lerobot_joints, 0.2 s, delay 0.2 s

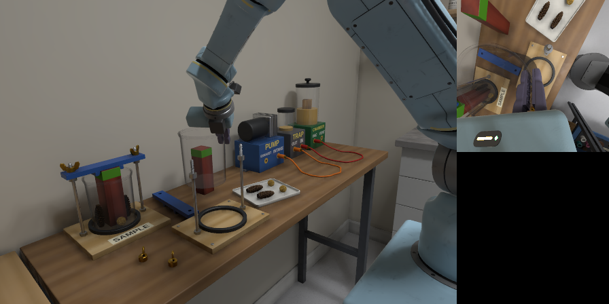R joints -61 40 -62 109 -2 41 -127, 558 65 225, 30 -44 -85, -86 -51 -3, 4. Torso joints 585. Base. Camera 32 588 406, 67 -68 -28, -72 -69 -4
{"j1.pos": -61.5, "j2.pos": 39.6, "j3.pos": -62.1, "j4.pos": 109.4, "j5.pos": -1.7, "j6.pos": 40.9, "j7.pos": -127.2, "grip.pos": 6, "t1.pos": 585.0, "forward.pos": 0.0, "left.pos": 0.0, "turn_left.pos": 0.0}

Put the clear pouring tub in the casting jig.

{"j1.pos": -63.3, "j2.pos": 40.9, "j3.pos": -58.4, "j4.pos": 121.2, "j5.pos": 3.2, "j6.pos": 26.3, "j7.pos": -121.4, "grip.pos": 2, "t1.pos": 585.2, "forward.pos": 0.1, "left.pos": 0.0, "turn_left.pos": 0.0}
